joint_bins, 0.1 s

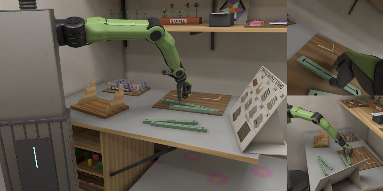R joints -62 96 66 1 137, 338 -703 57, 6 5 -100, 70 -71 0, 31, tips 15 24 124, 23 69 125, 6 70 125, -10 40 66. Torso joints 708. Base. Camera -1161 -301 559, 95 -11 -30, -13 -99 -3

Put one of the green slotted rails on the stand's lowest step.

128 128 127 129 128 83 128 128 128 128 128 128 128 128 128 128 128 128 125 128 128 128
